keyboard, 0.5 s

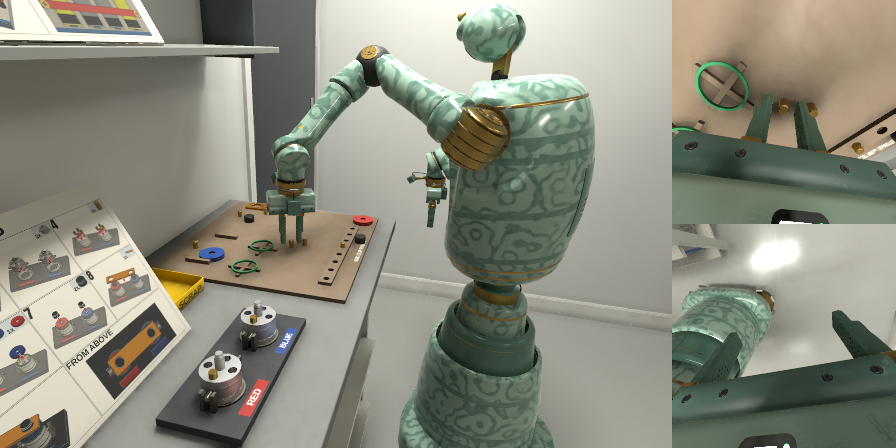R 357 564 1418, 0 100 0, 22 0 97, 110. L -99 446 961, -1 100 0, 96 1 28, 28. Base. Camera 1331, 1 39 92, 100 -3 0

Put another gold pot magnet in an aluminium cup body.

L> f1 x28
